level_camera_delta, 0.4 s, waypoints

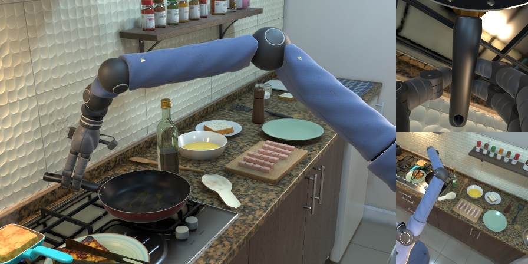R -360 602 1211, -34 94 1, -5 -1 -100, 21, tips 0 -22 176, 15 22 178, -15 22 178. Base. Camera 1620, -1 36 93, 100 1 0

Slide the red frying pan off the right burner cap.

R453498484501479500485t500525489i500480492m500480492 B500500500
